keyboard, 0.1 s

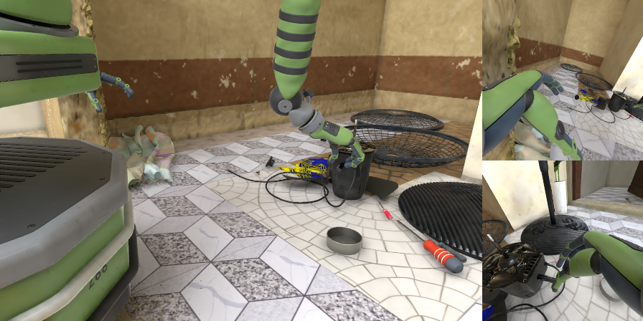R 270 287 839, 29 82 49, 86 0 -51, 31, tips 15 18 147, 23 64 144, 6 64 143. L -392 145 998, 75 64 -15, -39 24 -89, 118, tips 15 27 141, 23 -110 144, 6 -110 144. Camera 452, 0 33 95, 100 0 0

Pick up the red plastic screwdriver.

R> d1 f2 w2
